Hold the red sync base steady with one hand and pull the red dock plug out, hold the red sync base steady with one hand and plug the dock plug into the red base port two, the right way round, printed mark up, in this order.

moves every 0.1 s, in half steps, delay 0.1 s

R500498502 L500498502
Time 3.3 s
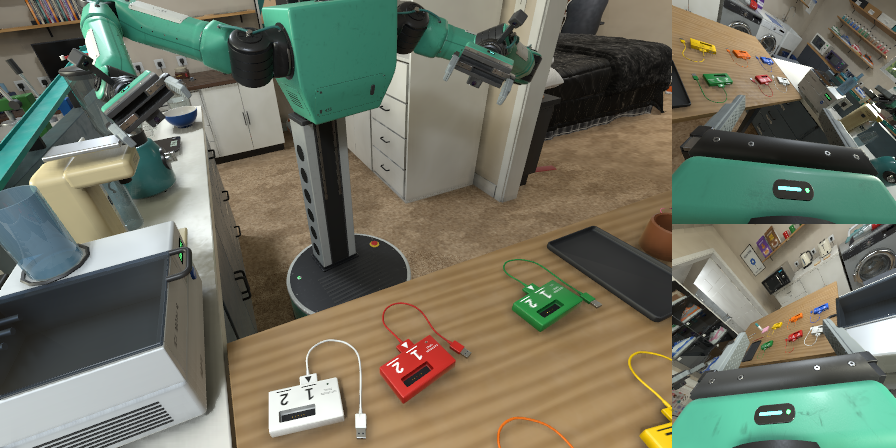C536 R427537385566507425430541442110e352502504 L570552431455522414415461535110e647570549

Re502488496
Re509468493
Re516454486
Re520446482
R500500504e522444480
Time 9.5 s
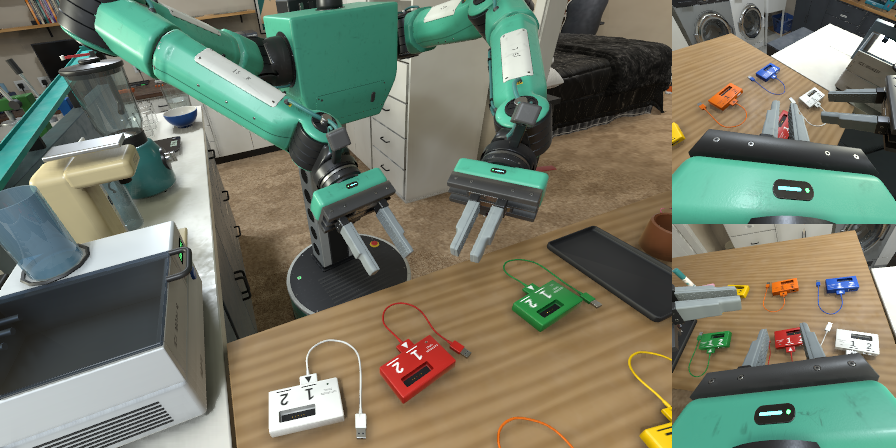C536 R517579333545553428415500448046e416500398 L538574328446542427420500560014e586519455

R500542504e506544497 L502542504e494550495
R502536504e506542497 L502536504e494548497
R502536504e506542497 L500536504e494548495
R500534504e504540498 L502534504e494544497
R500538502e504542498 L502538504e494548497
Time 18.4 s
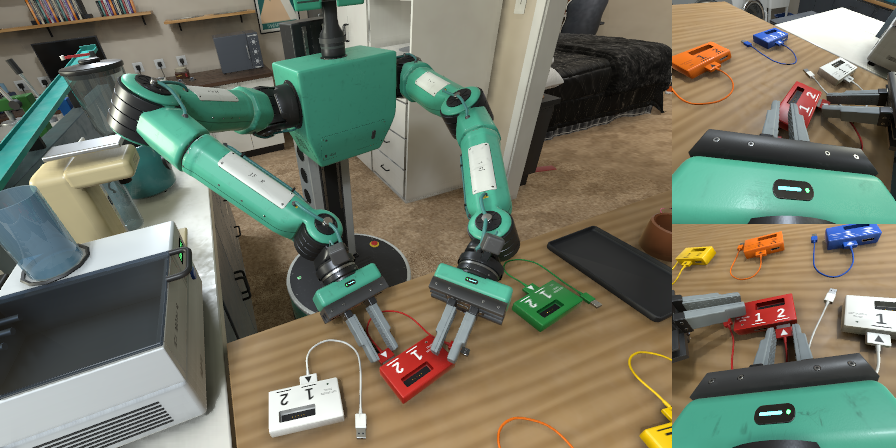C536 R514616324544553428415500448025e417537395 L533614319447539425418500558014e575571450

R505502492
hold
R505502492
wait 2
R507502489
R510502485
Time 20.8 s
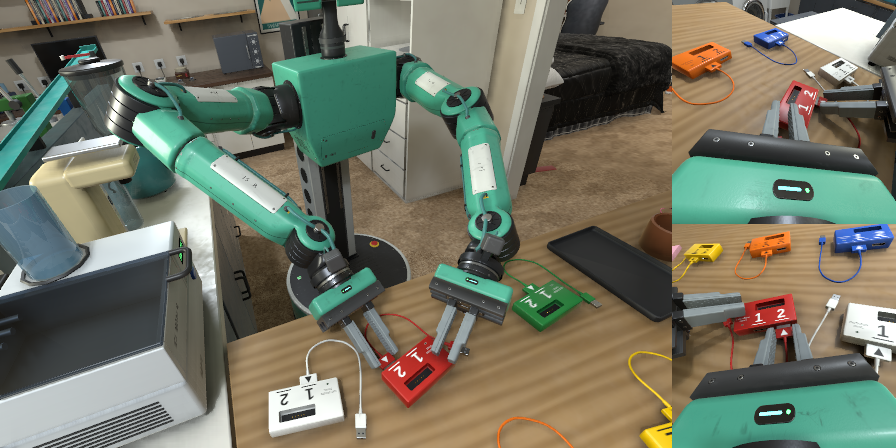C536 R514616322550553432419500441025e416538396 L533614319447538425418500558014e575571450

L491502505
R498498504 L490488503504500496500
L482482498502494498500
L479482494500488500500
L477494494498488500500
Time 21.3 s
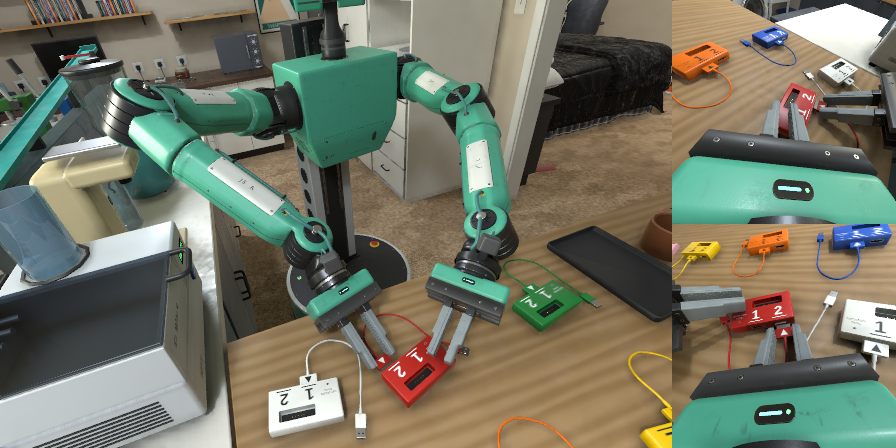C536 R512617322550553432419500441025e413538396 L531612318448541425417500556014e573567450

L483508494498490500500
L492520497500494500500
L498524502
R502498500 L502524504
L499534506
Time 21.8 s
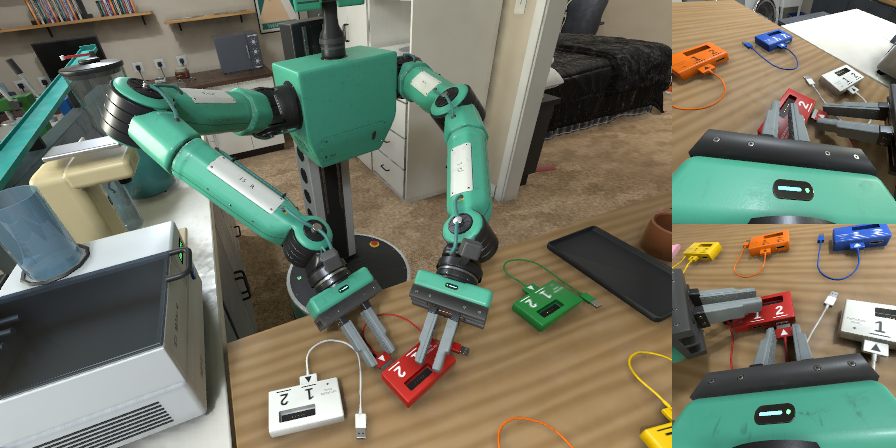C536 R513617323550553432419500441025e414538396 L527614316454540421413500550014e568568449

R502502498 L499538506
L498540504
hold
hold
L495542508
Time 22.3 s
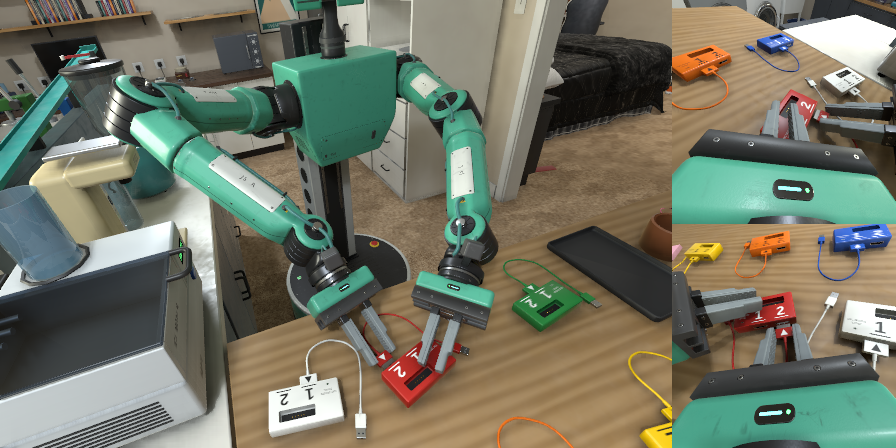C536 R513616323550553432419500441025e414538396 L527614315454537419413500550014e568572449

hold
hold
hold
R502502496
R505500494
R505500492
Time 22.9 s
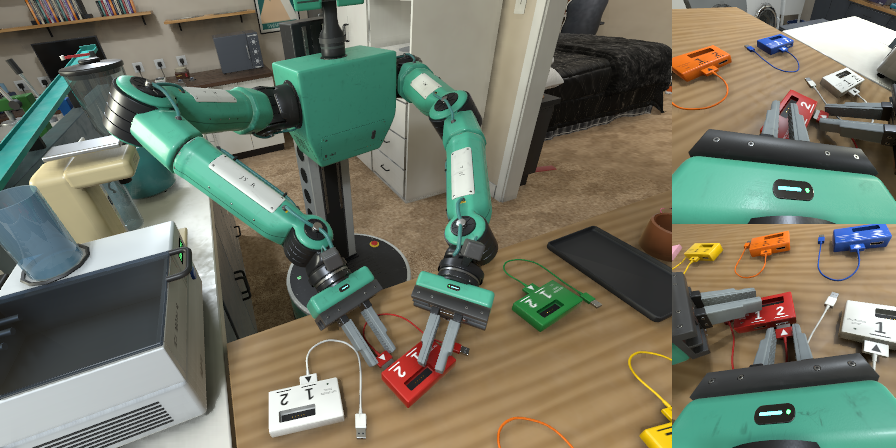C536 R513617323550553432419500441025e415538396 L527614315454537419413500549014e568572449

R505500494
R505500494
R507500493
R507502491
hold
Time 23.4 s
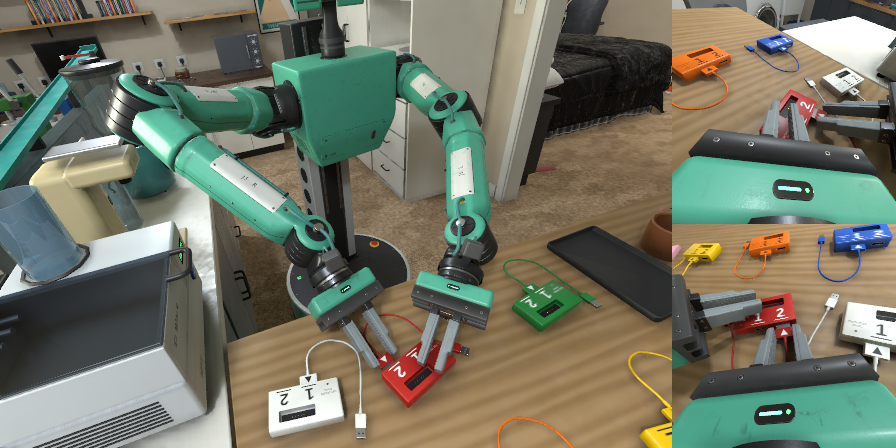C536 R513616322550554432419501441025e416537396 L527614316454537419413500550014e568572449

hold
R505502494 L495542506
R502502496
R504502498
R506500499
R508500499
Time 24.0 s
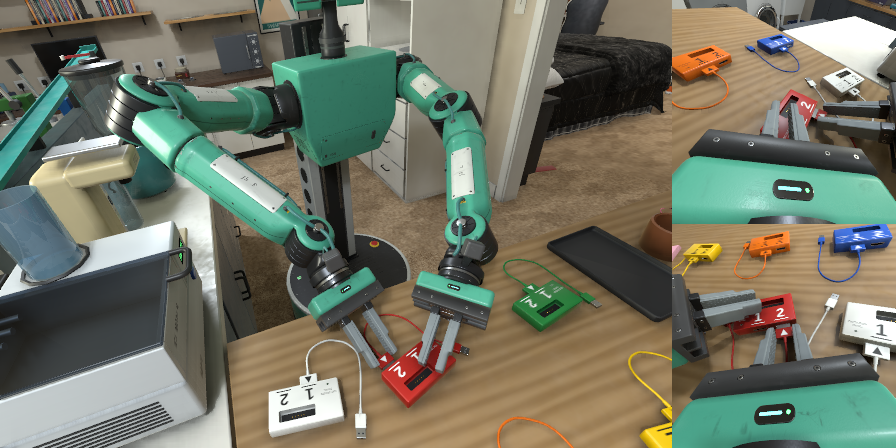C536 R513616322550553432419500441025e416538396 L527614315454537419413500549014e568572449

L495542508
R507500495
R505500492
R505500492
hold
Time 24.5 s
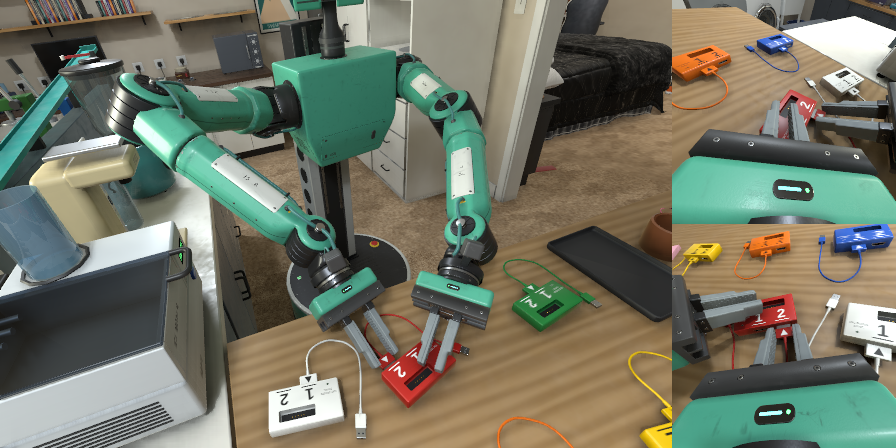C536 R514616322550554432419500441025e416537396 L527614316454537419413500549014e568572449

hold
R507500489
R512500485
R512500485
R512500485
R509500487
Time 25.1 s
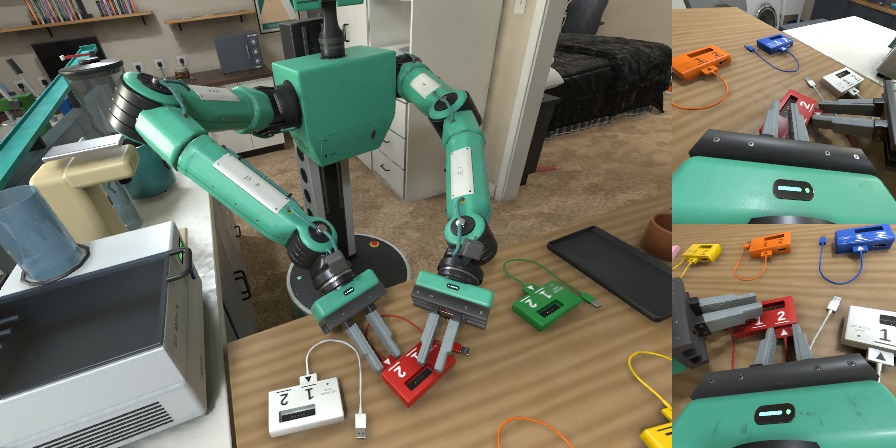C536 R514616321550554432419500441025e418537395 L527614316454537419413500549014e568572449

hold
R507500491
R505500494 L495542506
hold
R504500496
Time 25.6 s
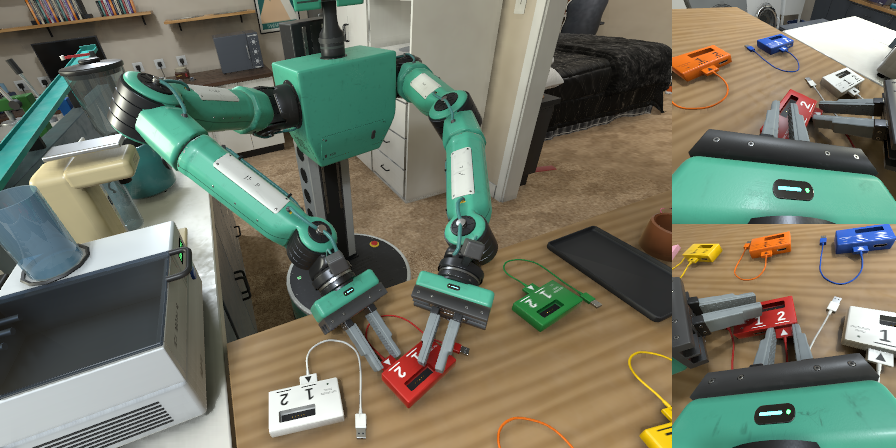C536 R515616321550554432420500441025e418537395 L527614316454537419413500549014e568572449

hold
L495542506
hold
hold
R504500496500500500521
hold
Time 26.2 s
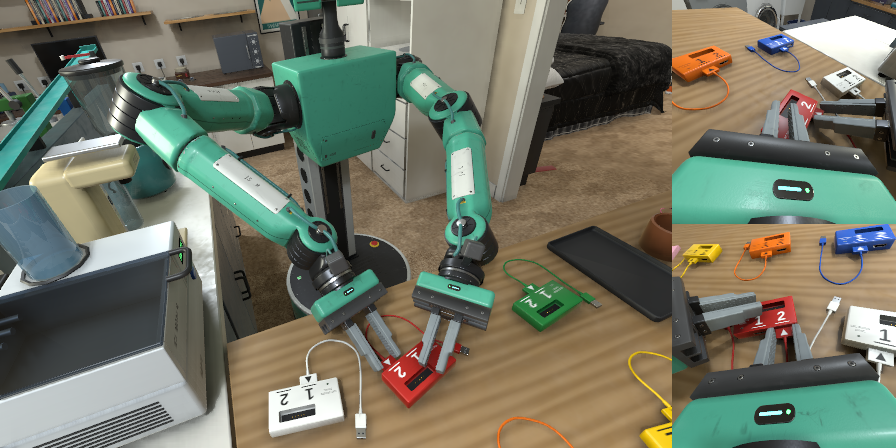C536 R515616321550554432419500441025e418537395 L528614315454537419413501549014e568572449

hold
hold
L493540509
R498496504 L493532509
R493488509e487498505 L493522509
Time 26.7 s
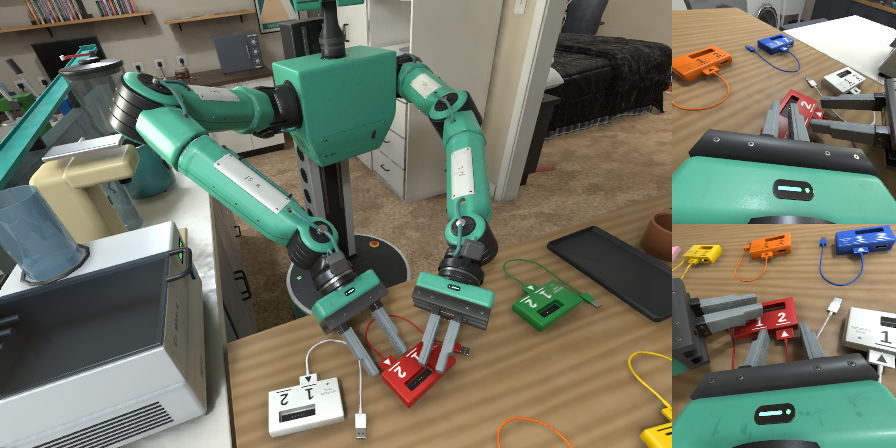C536 R515616320550553432419500441046e418537395 L528614315454537419413501549014e568572449

R486472521 L495502510
R478458534 L497476514
R473444543 L505446529
R471438549 L522426543
R475444546 L531432554
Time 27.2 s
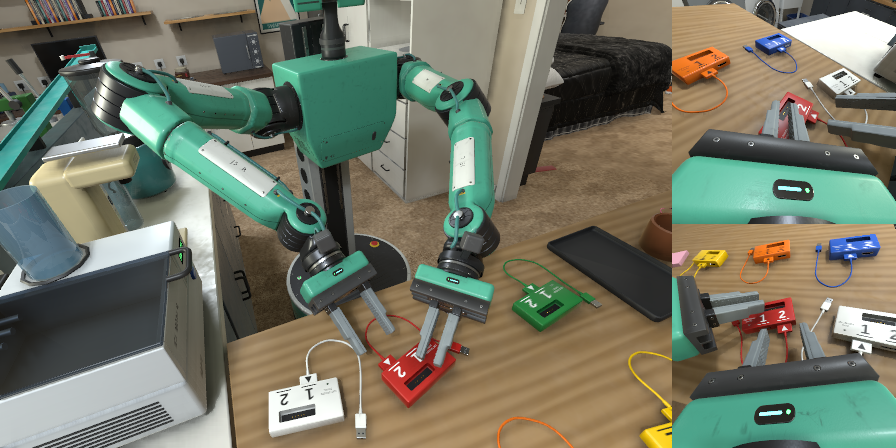C536 R510608326550554432419500441046e410530401 L527609317454540421413500550014e573562450

R480458536500500500500 L530446555
R486476523 L524466543
R491486511e489498507 L513480526
R497492506e496504500 L505492513
Re502502498
